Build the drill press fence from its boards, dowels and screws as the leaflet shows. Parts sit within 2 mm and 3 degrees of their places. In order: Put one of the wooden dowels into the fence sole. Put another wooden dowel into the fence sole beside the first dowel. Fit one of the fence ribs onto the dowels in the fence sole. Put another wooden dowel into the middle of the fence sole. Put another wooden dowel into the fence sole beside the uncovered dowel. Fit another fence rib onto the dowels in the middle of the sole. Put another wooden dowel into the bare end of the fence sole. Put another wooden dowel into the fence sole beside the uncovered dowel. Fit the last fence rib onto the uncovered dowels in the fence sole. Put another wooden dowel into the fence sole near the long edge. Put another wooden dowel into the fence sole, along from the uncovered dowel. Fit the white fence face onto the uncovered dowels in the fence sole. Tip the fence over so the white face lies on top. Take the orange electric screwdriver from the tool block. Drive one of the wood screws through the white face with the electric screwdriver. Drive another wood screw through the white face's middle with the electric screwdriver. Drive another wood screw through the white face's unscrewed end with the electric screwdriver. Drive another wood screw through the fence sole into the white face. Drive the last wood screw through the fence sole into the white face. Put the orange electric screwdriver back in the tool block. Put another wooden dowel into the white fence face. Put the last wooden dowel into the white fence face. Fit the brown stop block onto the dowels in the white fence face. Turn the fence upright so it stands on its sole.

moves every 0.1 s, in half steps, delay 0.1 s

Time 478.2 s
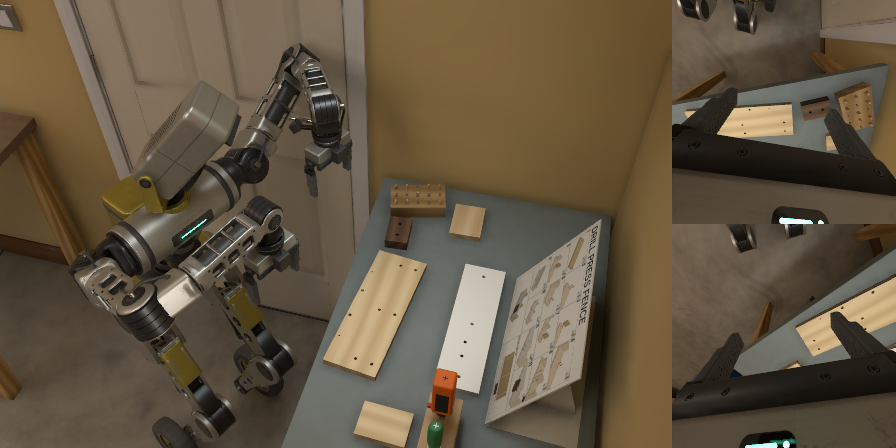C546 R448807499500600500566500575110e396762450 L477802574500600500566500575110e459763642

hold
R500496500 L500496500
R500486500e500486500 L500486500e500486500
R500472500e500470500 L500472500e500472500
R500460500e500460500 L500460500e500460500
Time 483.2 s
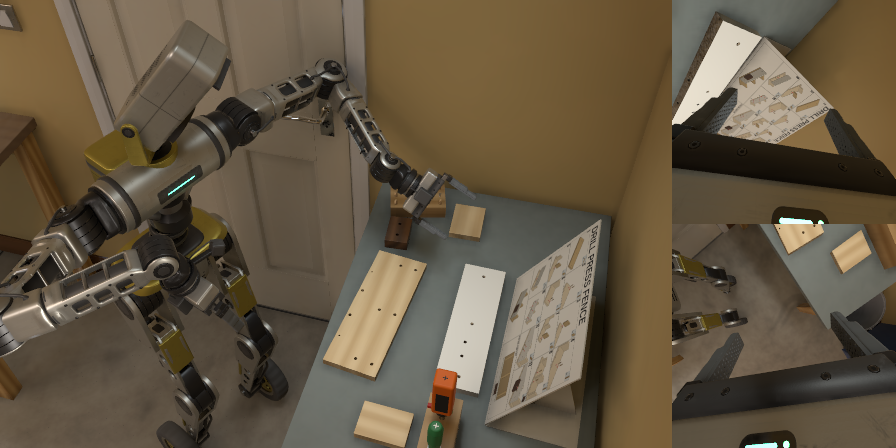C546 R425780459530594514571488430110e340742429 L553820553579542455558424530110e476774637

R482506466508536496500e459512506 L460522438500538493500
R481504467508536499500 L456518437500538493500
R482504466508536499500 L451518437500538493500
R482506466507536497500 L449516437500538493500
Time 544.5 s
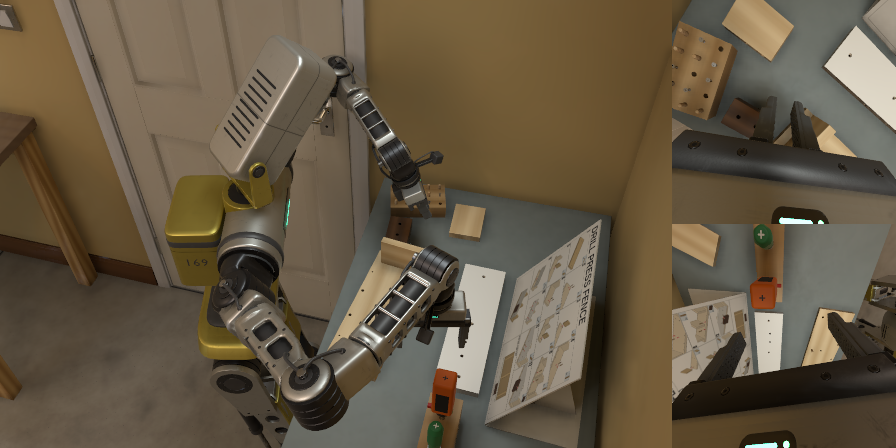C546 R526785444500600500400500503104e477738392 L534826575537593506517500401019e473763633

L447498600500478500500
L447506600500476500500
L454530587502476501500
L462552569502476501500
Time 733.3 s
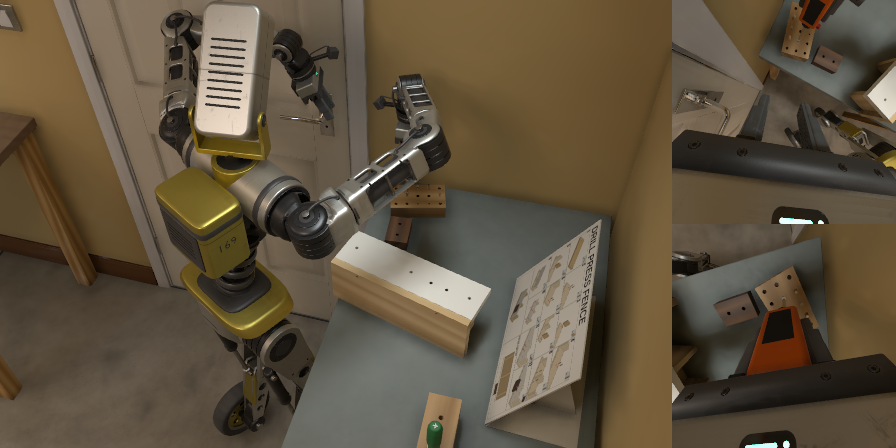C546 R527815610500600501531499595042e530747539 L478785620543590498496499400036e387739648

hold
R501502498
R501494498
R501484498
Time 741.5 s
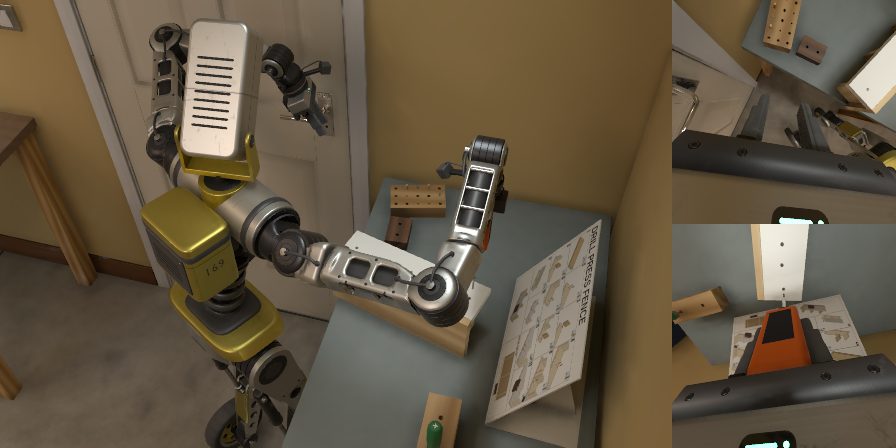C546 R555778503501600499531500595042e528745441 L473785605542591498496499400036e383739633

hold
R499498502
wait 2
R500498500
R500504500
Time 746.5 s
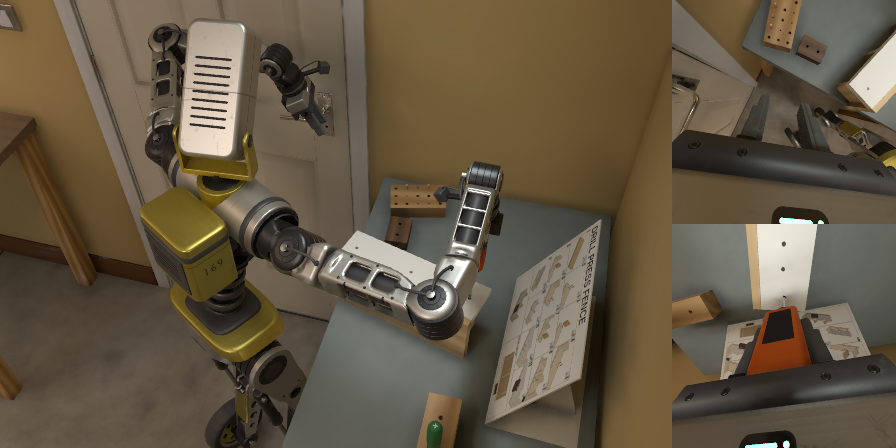C546 R555792503500600499529501596042e527751439 L473785605543590498496499400036e383739633

R503528500
R503528500
R503528500
R503528500
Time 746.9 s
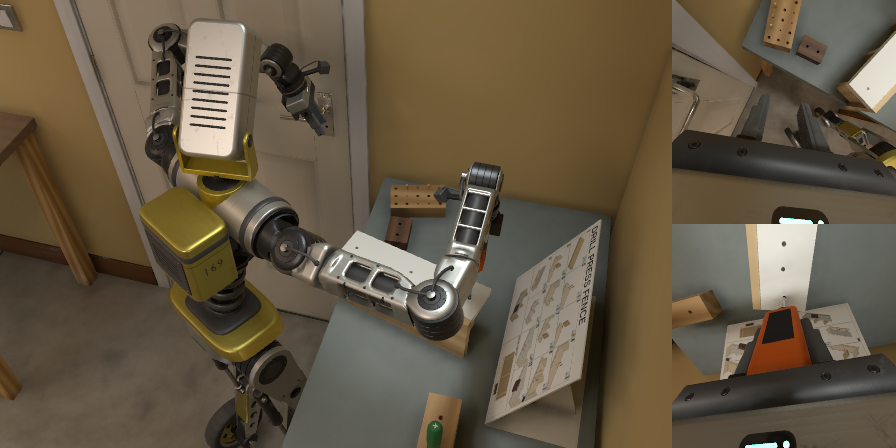C546 R555793503500600499529501596042e527751439 L473785605543590498496499400036e383739633

hold
R503528500
hold
R503528500
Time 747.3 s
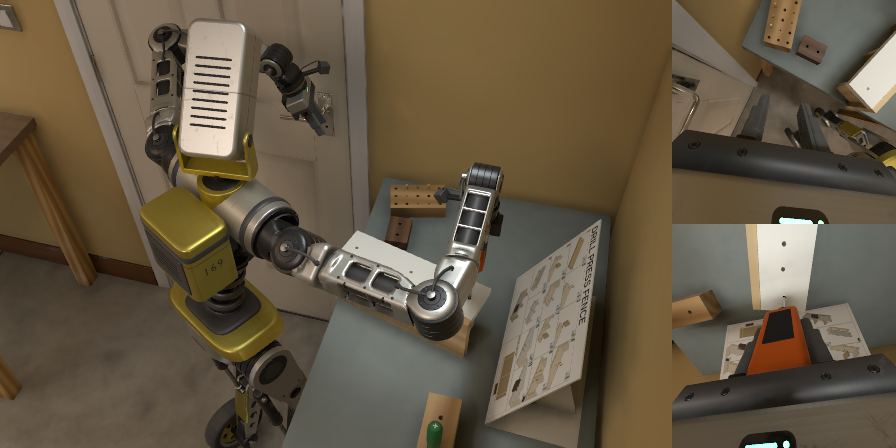C546 R555793503500600499529501596042e527751438 L473785605543590498496499400036e383739633

hold
hold
R503528500
hold
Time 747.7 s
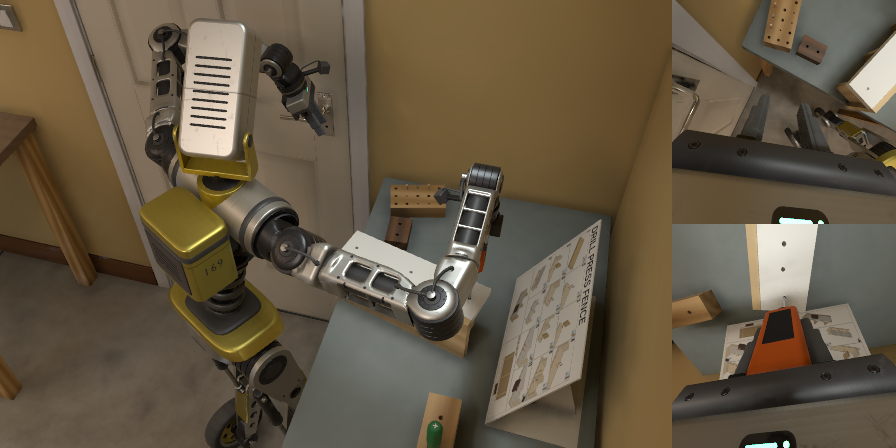C546 R555793503500600499529501596042e527752438 L473785605543590498496499400036e383739633

hold
hold
R503528500
hold
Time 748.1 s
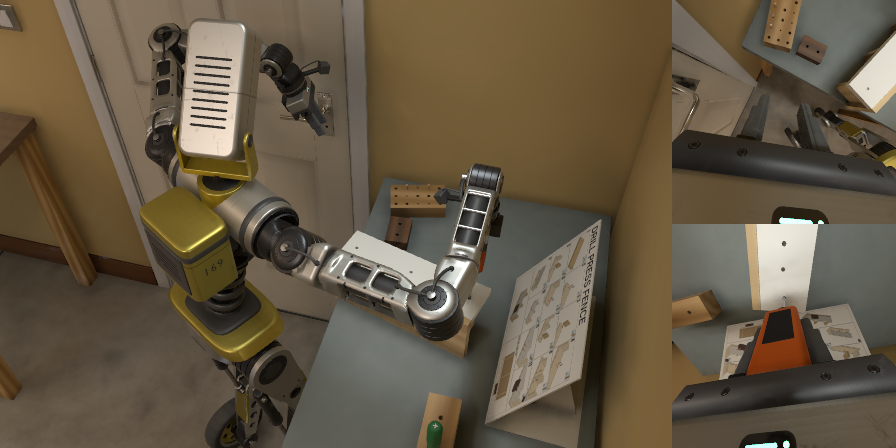C546 R555794503500600499529501596042e527752438 L473785605543590498496499400036e383739633

hold
hold
hold
R503530500
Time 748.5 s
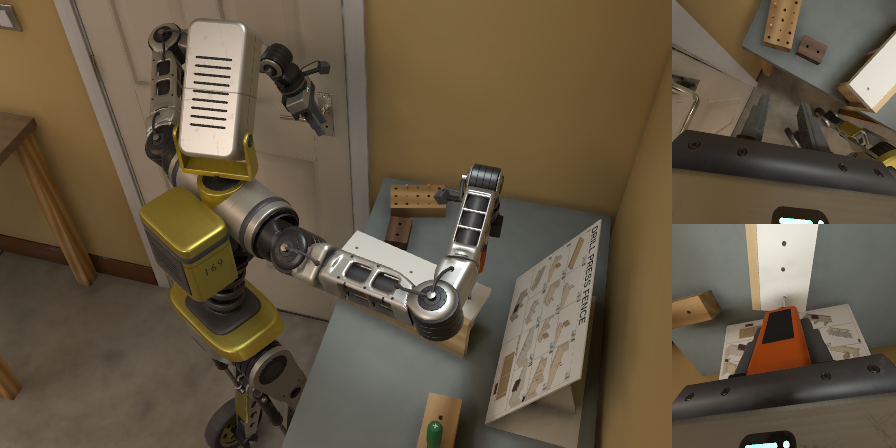C546 R555794503500600499529501596042e527752438 L473785605543590498496499400036e383739633

R503532500
R503534500
hold
hold
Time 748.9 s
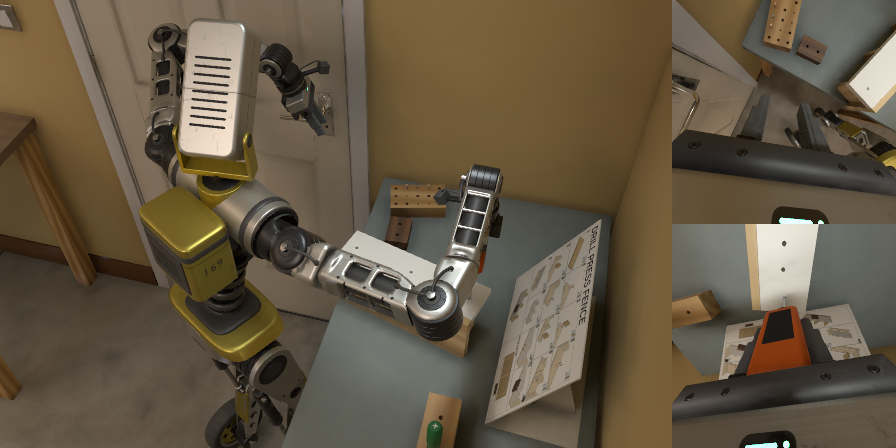C546 R555794503500600499529501596042e527752438 L473785605543590498496499400036e383739633

R504534498
hold
R503534500
hold
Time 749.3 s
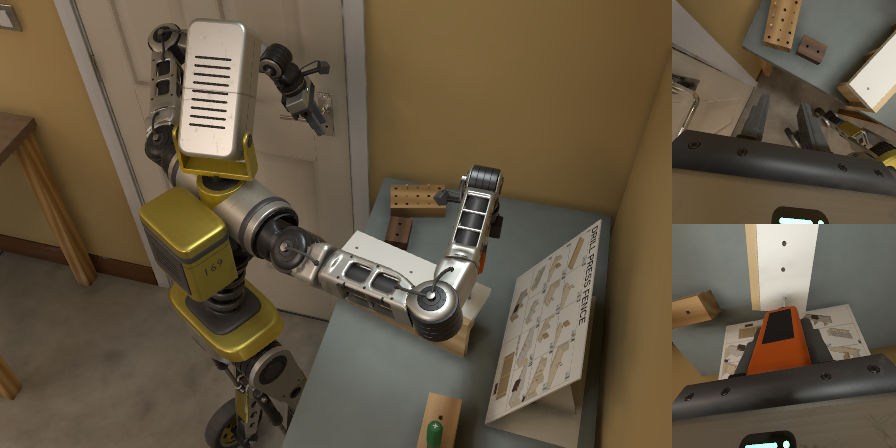C546 R555794503500600499529501596042e527752438 L473785605543590498496499400036e383739633

R503534500
hold
hold
hold
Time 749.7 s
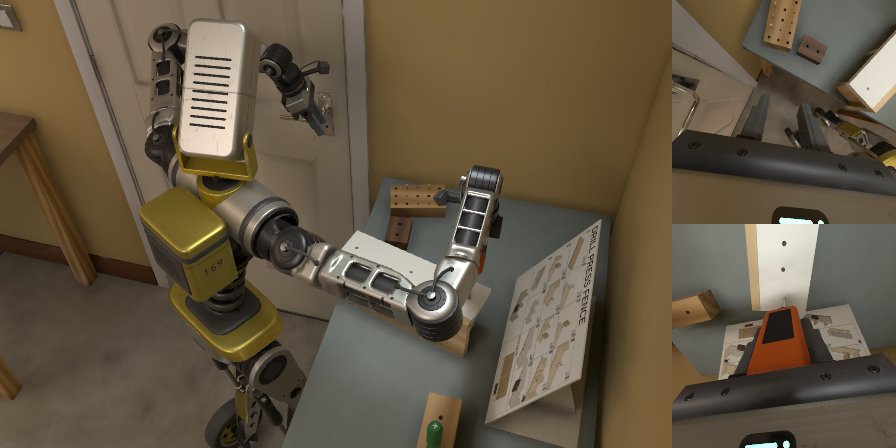C546 R555795503500600499529501596042e527752438 L473785605543590498496499400036e383739633

R504534498
hold
hold
R503534500
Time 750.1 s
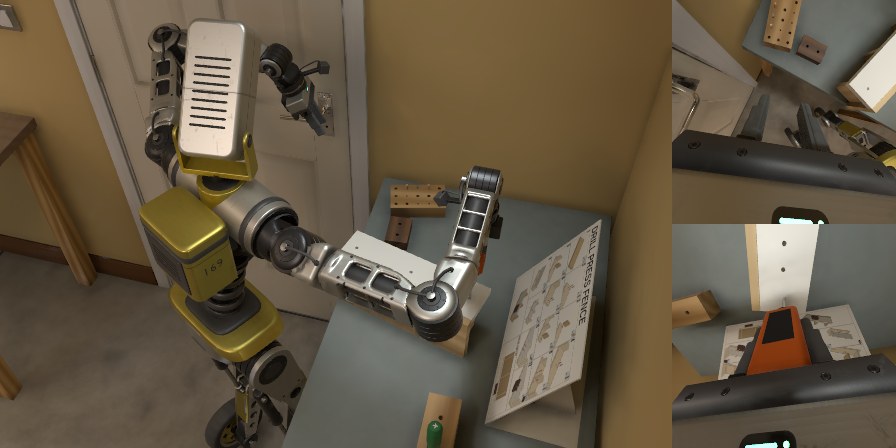C546 R555795503500600499529501596042e527752438 L473785605543590498496499400036e383739633

hold
hold
hold
hold
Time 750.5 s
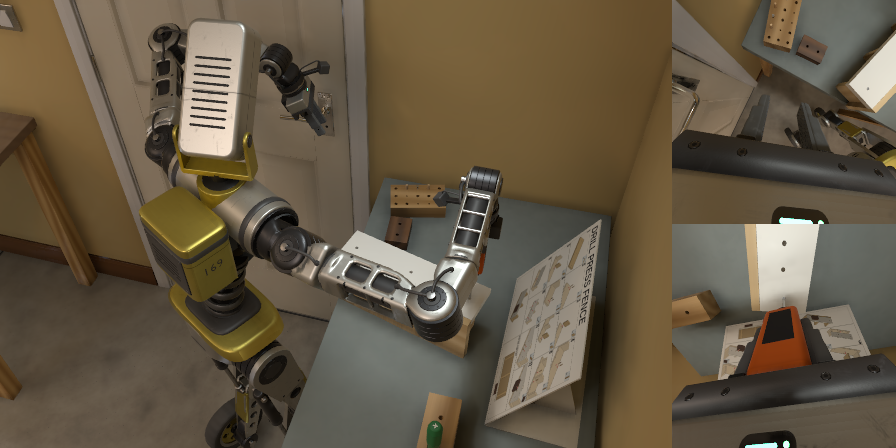C546 R555795503500600499528501596042e527752438 L473785605543590498496499400036e383739633

hold
hold
R504536498
R504538498
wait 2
R504528498
R503516500
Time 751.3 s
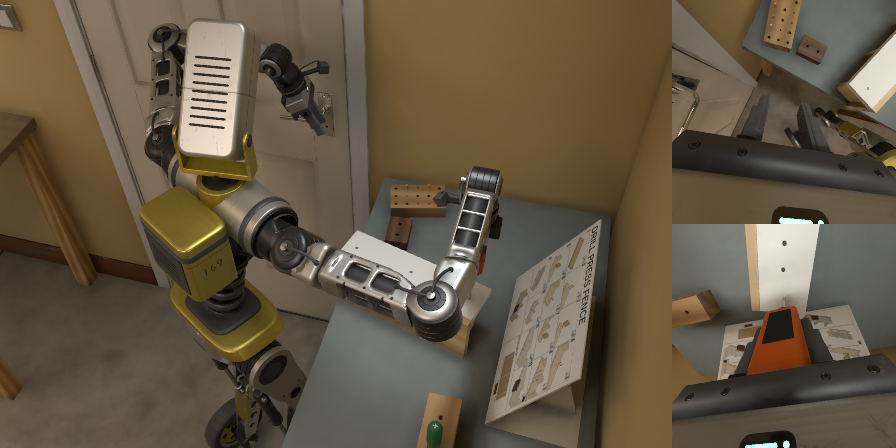C546 R555795503500600499528501596042e527752438 L472785605543590498496499400036e383739633

R503506500
R501492498
R500472500
R500452500
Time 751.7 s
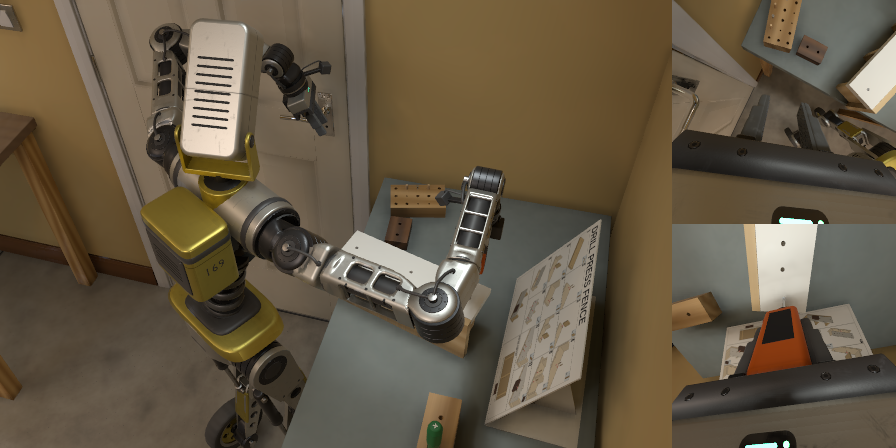C546 R555794503499600500531500595042e527752438 L473785605542591498496499400036e383739633

R500444500e501474508
R497446505
R483448525
R466454545
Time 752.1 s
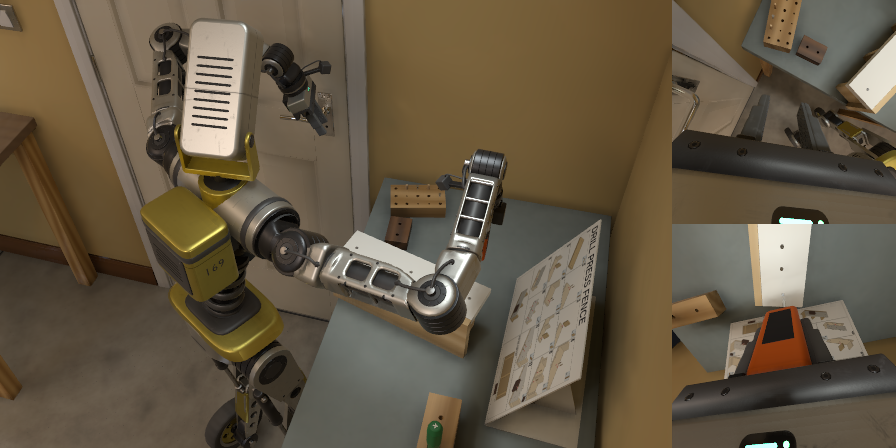C546 R554783504499600500531500595042e527748439 L473785605542591498496499400036e383739633

R451472566
R443496578
R441512581
R439516580e514466556
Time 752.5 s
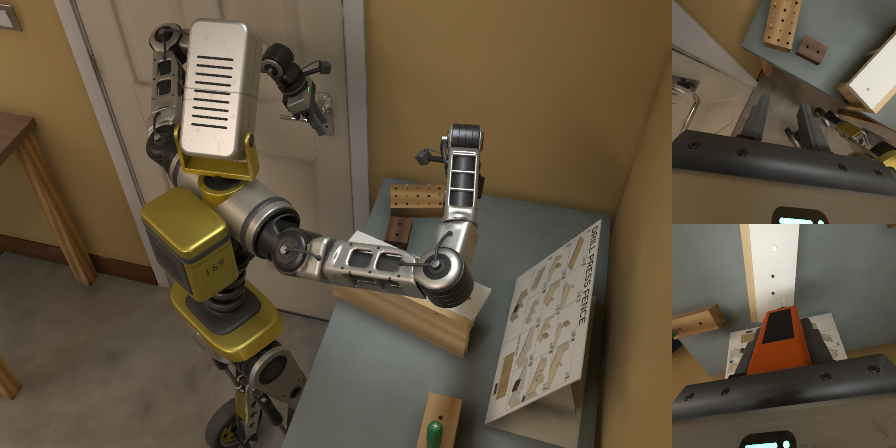C546 R542779520500600500531500595042e531740451 L473785605542591498496499400036e383739633

R438518581e513464562
R441518578e511468568
R453516564
R466510545
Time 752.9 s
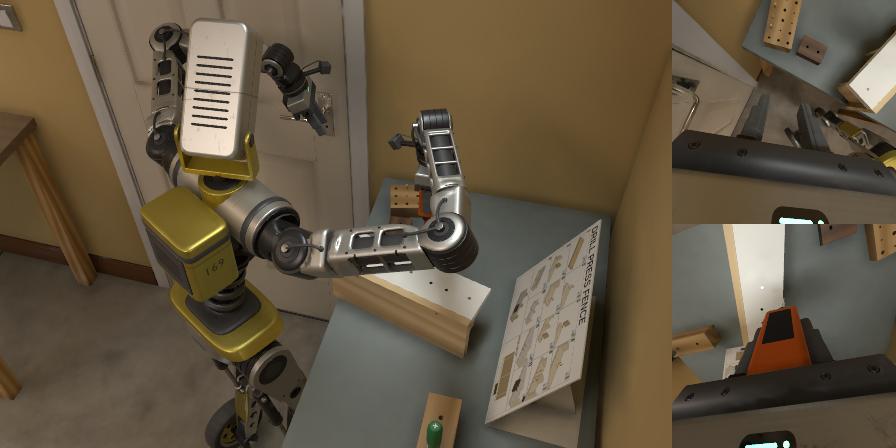C546 R530783536500600500531500595042e534733464 L473785605542591498496499400036e383739633

R483504525
hold
hold
hold
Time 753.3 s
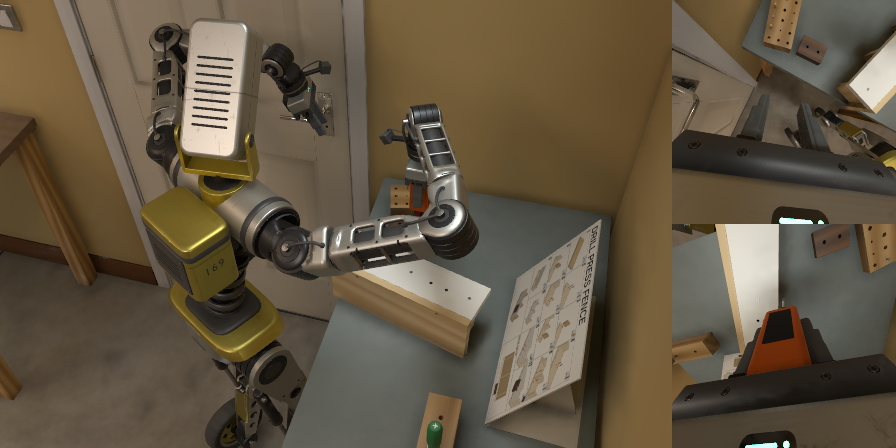C546 R528784539499600500531500595042e534732467 L473785605542591498496499400036e383739633

hold
B500500501
B500500510
B500500527
B500500545
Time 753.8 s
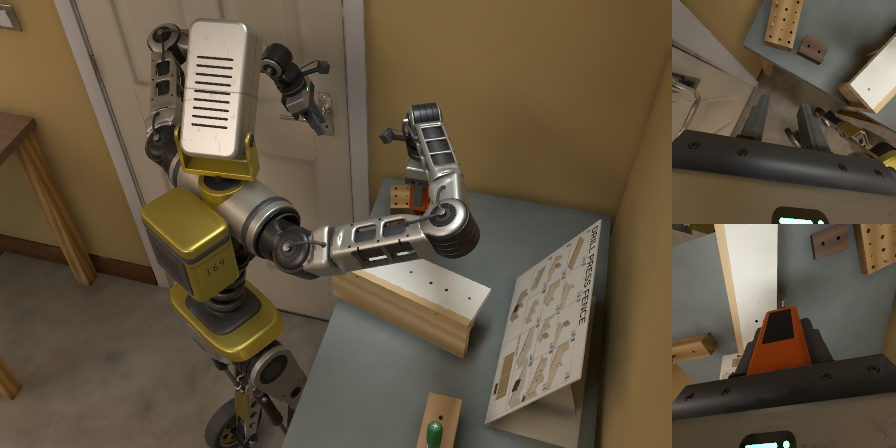C546 R528784541499600500529500596042e534732468 L471785606542591498498499400036e382739632

R496498502 L496500502 B500500557
R498498503 B500500561
B500500558
B500500548
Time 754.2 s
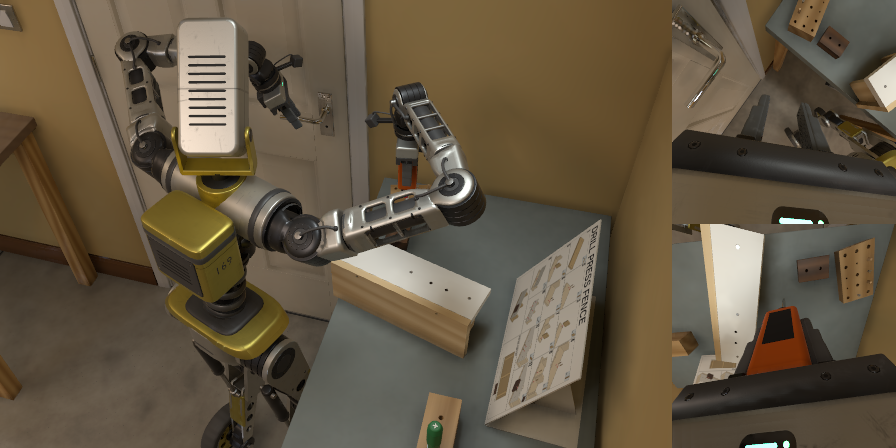C546 R520784562499600500510500599042e541732492 L453785614542590506517499401036e359739623

B500500533
B500500514
R501500496 L503500500
hold
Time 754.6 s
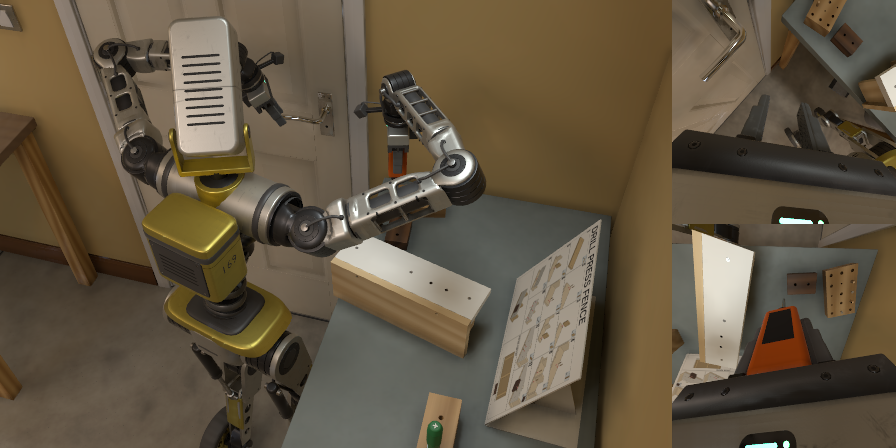C546 R517784568500600500504500600042e542732500 L446785616542590509523499403036e352739619

R501498498
hold
hold
hold
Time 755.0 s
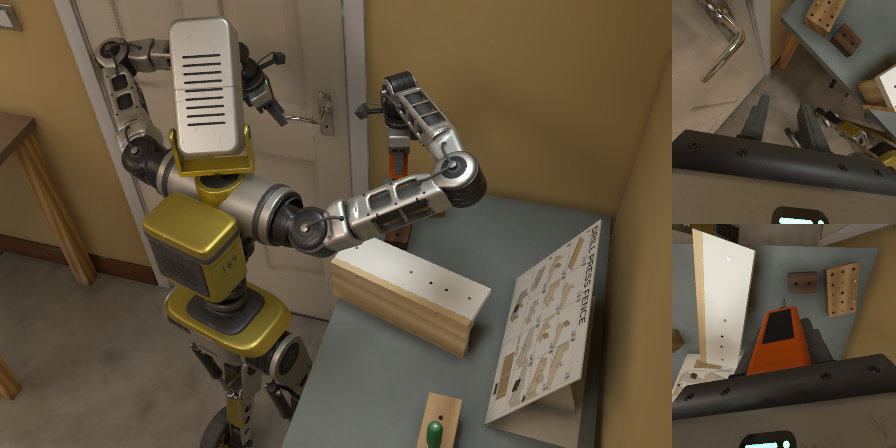C546 R517784567499600500505500600042e542732499 L447785616542591509523499403036e353739619

R506502519500502500500
R515506542500506500500
R522512569500508500500
R528516585500510500500
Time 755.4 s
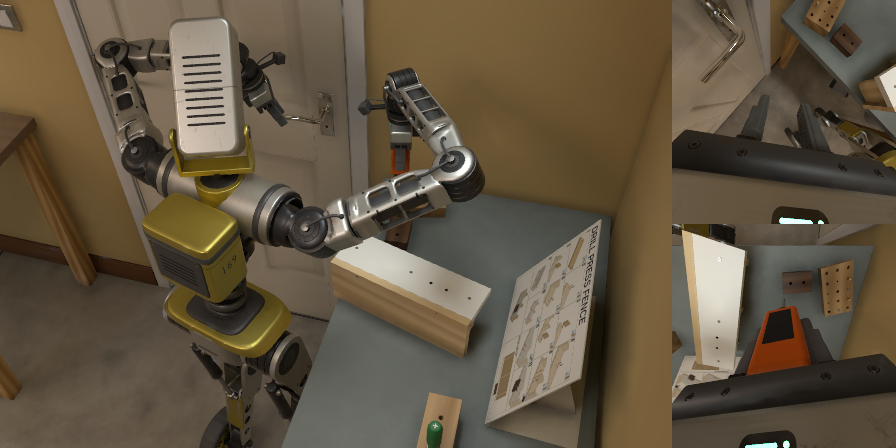C546 R520786575499600500508500600042e541732506 L447785616542591509523499403036e353739619

R531516592500512500500
R531516595501512498500e476502580
R531518595501512498500e470506581
R531520595503512500500e466516584
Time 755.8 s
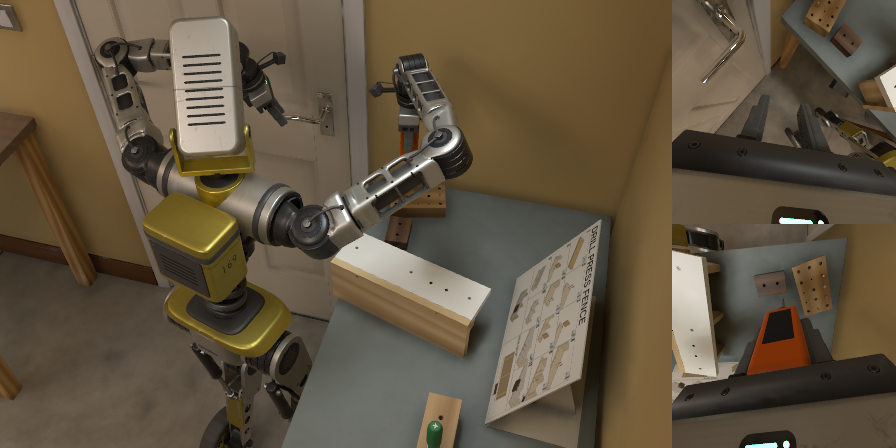C546 R527789595499600500517501599042e536733524 L447785616542591509523499403036e353738619

R532526593503512500500e462526586
R531534588501512498500
R526550572501512498500
R518566554501510498500
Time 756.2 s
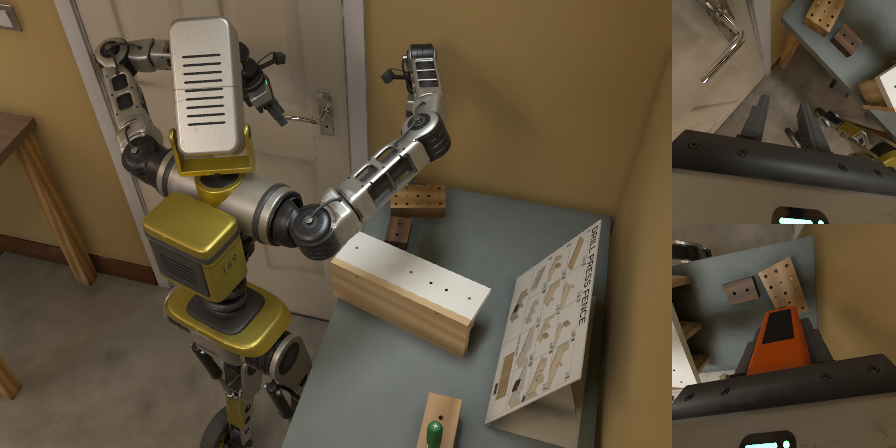C546 R533796612499600500525500597042e530738538 L447785616542591509523499403036e353738619

R511564530501508498500
R503552509501506498500
R501528498
R501508498500502500500
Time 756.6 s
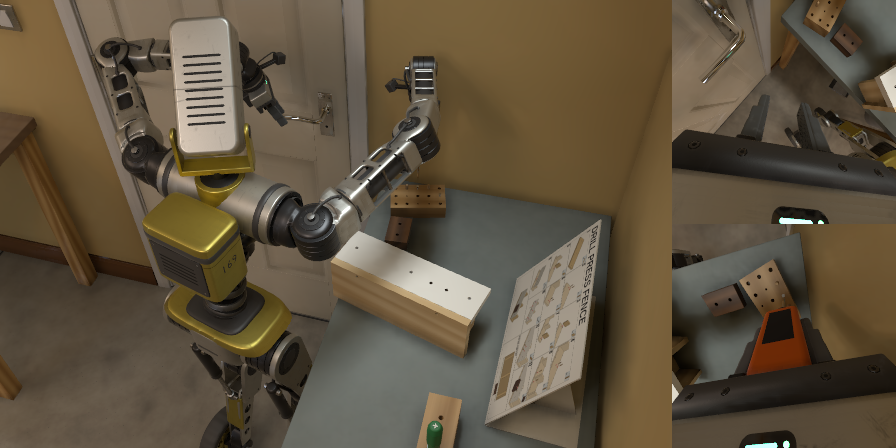C546 R534809617500600500530500595042e525747546 L447785616542591509523499403036e353739619

hold
hold
R498512499
R497524498
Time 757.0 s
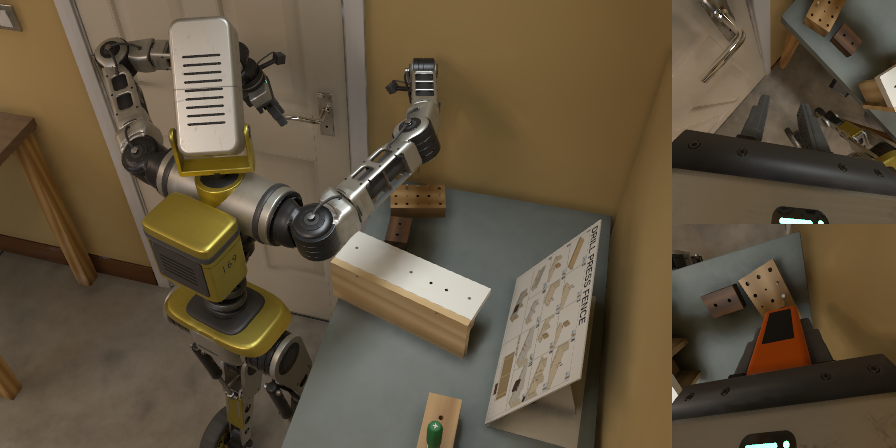C546 R534810617500600501530500595042e526748546 L447785616542591509523499403036e353739619

R498526499
R500516500
R500506500
hold
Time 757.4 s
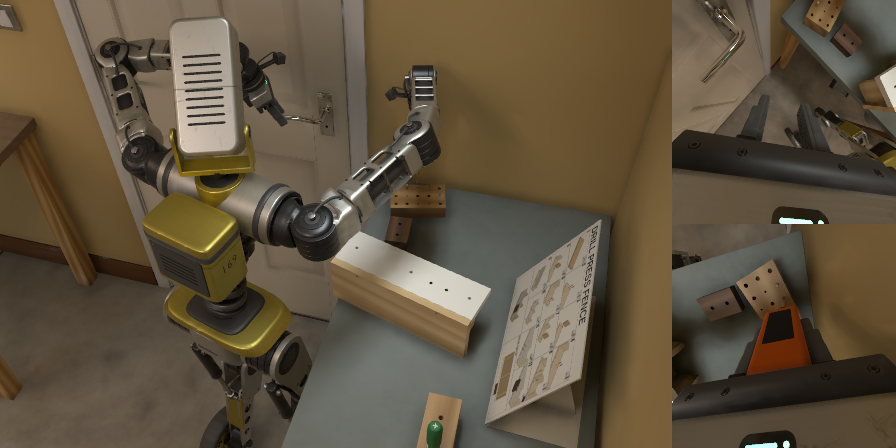C546 R534814617500600500530500595042e526750546 L447785616542591509523499403036e353739619

hold
hold
hold
R500496500
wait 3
R500498500
R500500500
R500502500
R500504500
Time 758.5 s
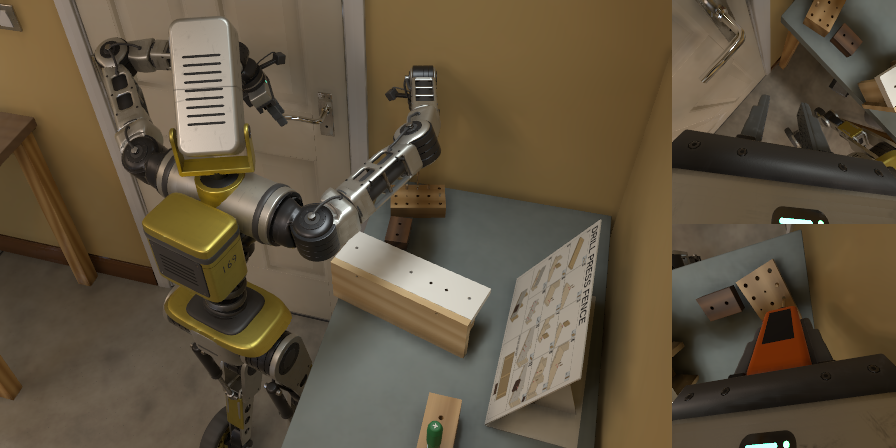C546 R534814617500600500530500595042e526750546 L447785616542591509523499403036e353739619

R500506500
R500508500
R498510499
R500512500
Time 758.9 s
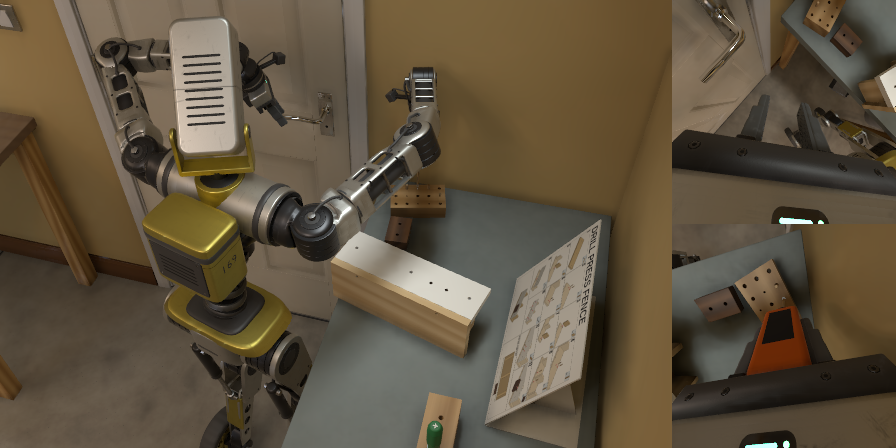C546 R534815617500600500530500595042e526751546 L447785616542590509523499403036e353739619

R500512500
R500508500
R500502500
R501492498
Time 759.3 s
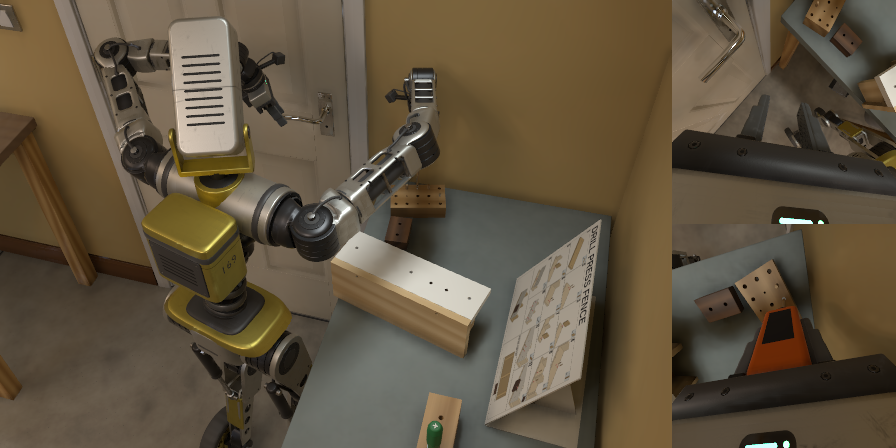C546 R534816617500600500530500595042e526751546 L447785616542590509523499403036e353739619

R501482498
R500472500
R499468502
R499464502
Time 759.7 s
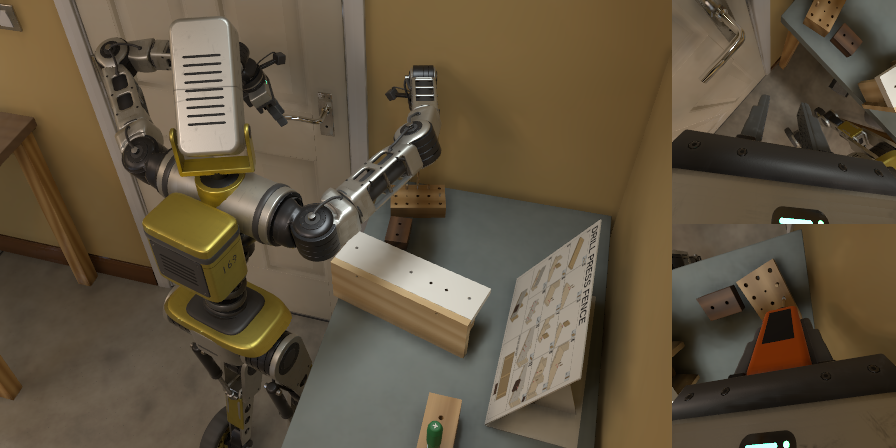C546 R534813617500600500530500595042e526750546 L447785616542591509523499403036e353739619

R500460500
R501460498
R500472500
R500488500
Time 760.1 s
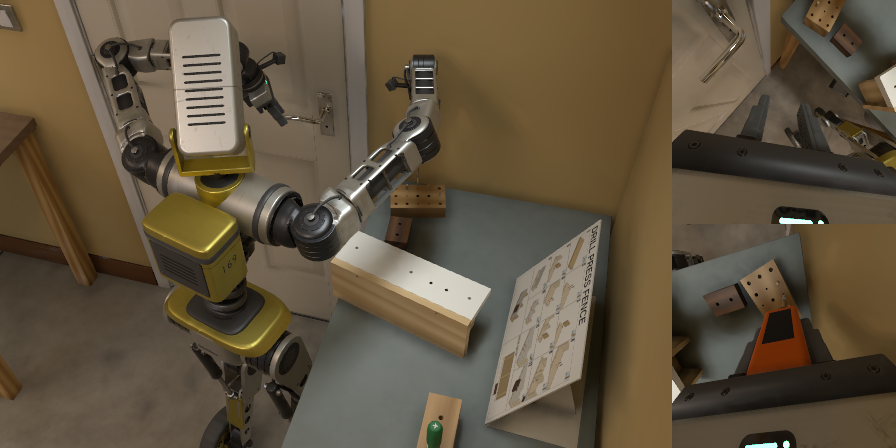C546 R534805617500600500530500595042e525746545 L447785616542591509523499403036e353739619

hold
hold
R500482500
R500466500
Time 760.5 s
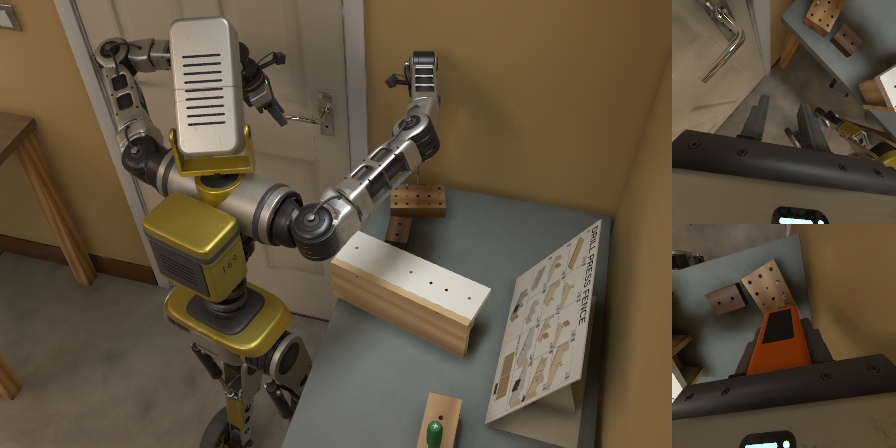C546 R535804617500600500530500595042e525746546 L447785616542591509523499403036e353739619

R500450500
R498442496501500498500
R494428477
R492418453502500497500e523442446
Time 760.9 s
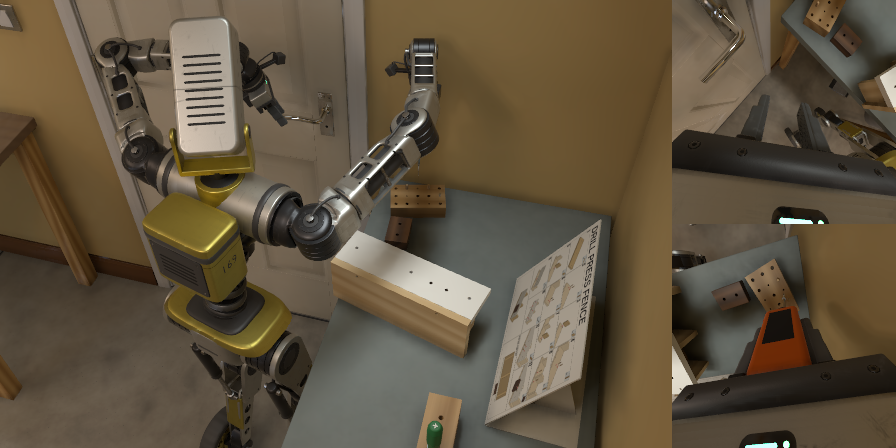C546 R534793617500600501530499595042e524742545 L447785616542591509523499403036e353739619

R487424428e535440422
R483438410
R481448399
R480454396
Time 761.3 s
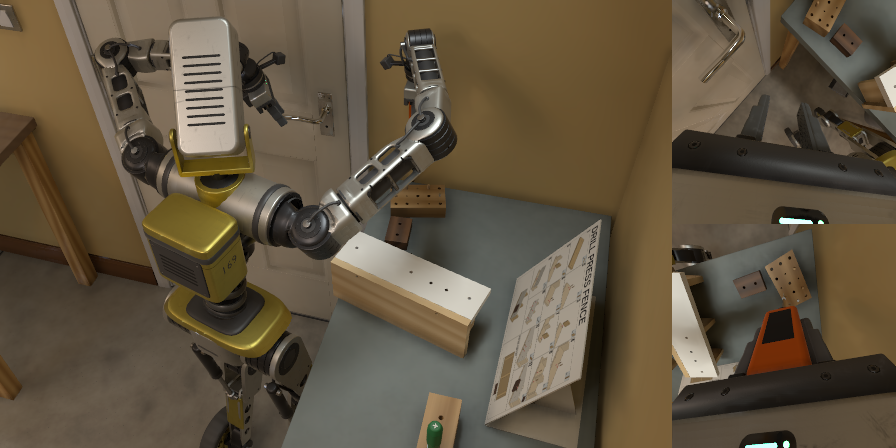C546 R531779601502600502530497595042e531730530 L447785616542590509523499403036e353739619

R478456395496500502500
R478458399
R482466417497500505500e513490429
R486476439
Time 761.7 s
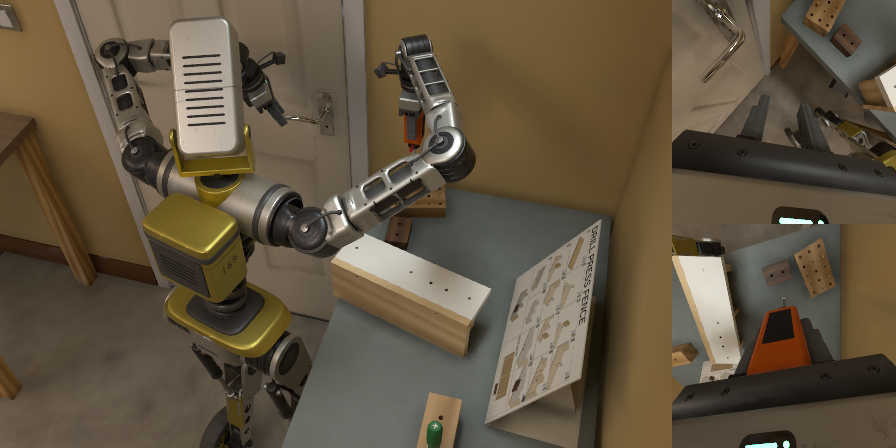C546 R527770579501600501530499595042e538727510 L447785616542590509523499403036e353739619

R493488468
R497496491
hold
hold
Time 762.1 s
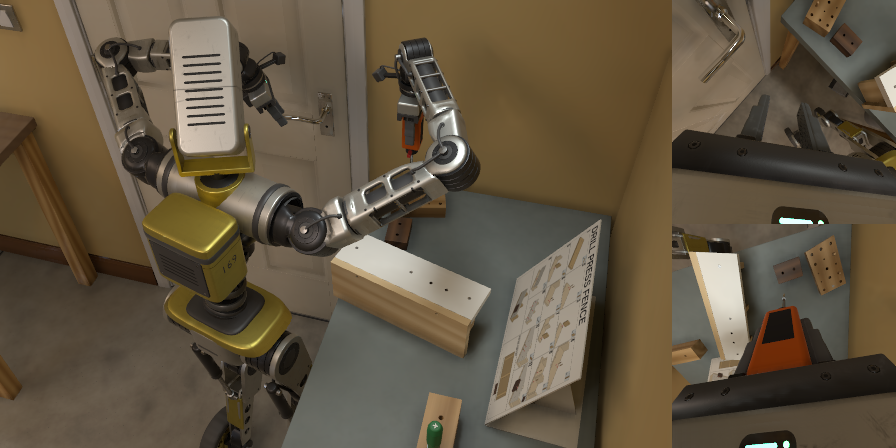C546 R526768573499600500530500595042e539726503 L447785616542591509523499403036e353739619

hold
B500500496
B500500489
B500500480
B500500473
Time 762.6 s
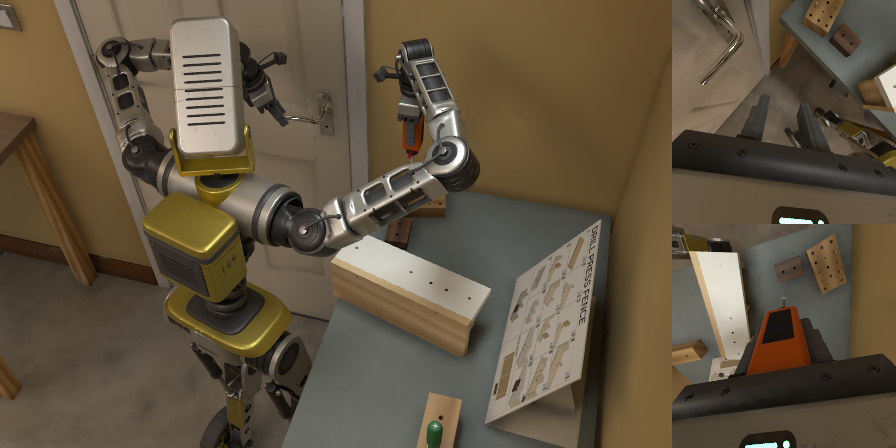C546 R526768572499600500532500595042e538726502 L448785616542591508521499402036e354739620

R501498498 B500500465
L501500498 B500500458
R500498497 B500500451
B500500445
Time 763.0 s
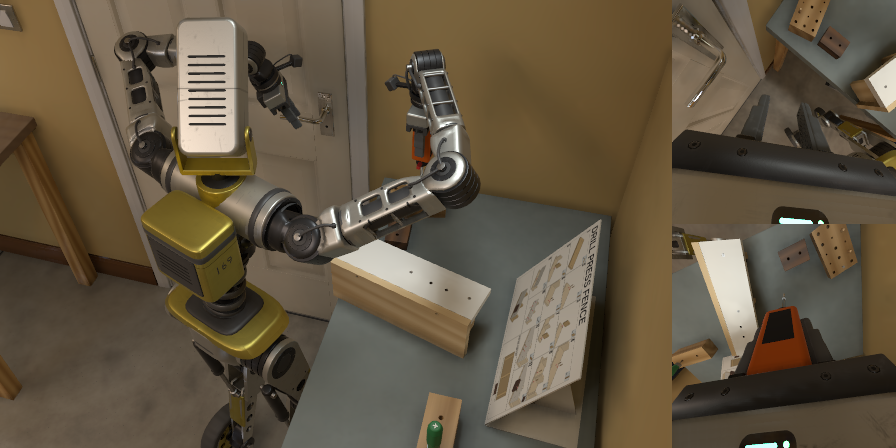C546 R533768559499600500543500590042e536726485 L460785611542591503510499400036e370738628

R501498498 B500500439
L500500500 B500500433
B500500429
B500500425
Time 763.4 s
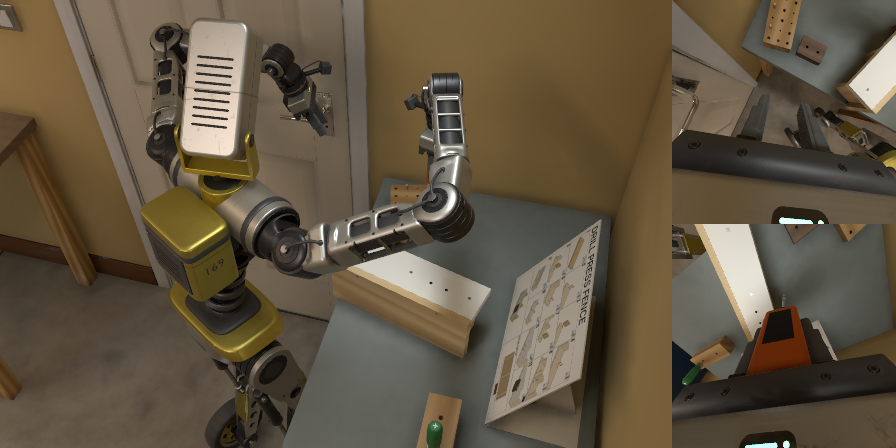C546 R539768536499600500559500581042e528726463 L478785602542591495491499400036e393738635

R498496499 B500500421
B500500418
R498498499500502500500 L501498498 B500500417
B500500416
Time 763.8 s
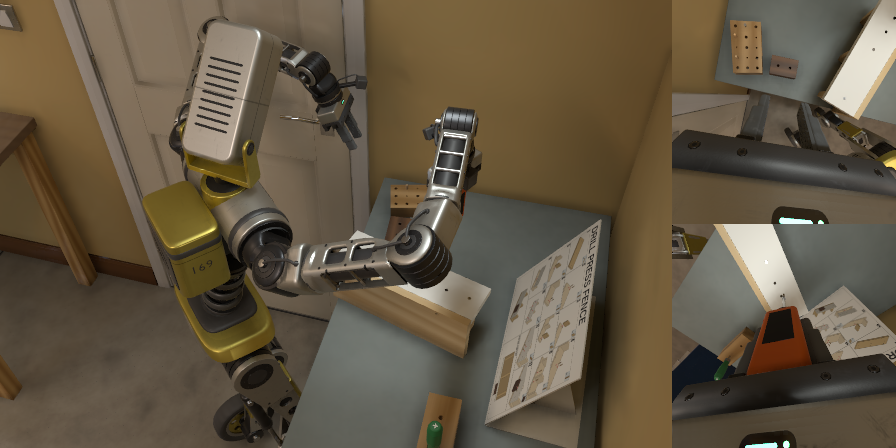C546 R542768511500600501574500567042e517726444 L495785588540591487470499404036e416738638

B500500416
B500500416
B500500417
B500500419
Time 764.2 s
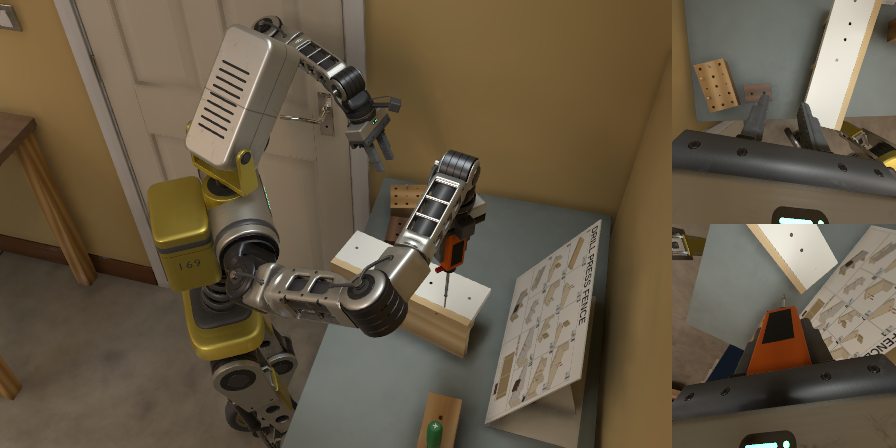C546 R537768480500600501589500546042e497726422 L512785566536591477448499415036e447738635

B500500422
L499500502 B500500426
B500500430
B500500435
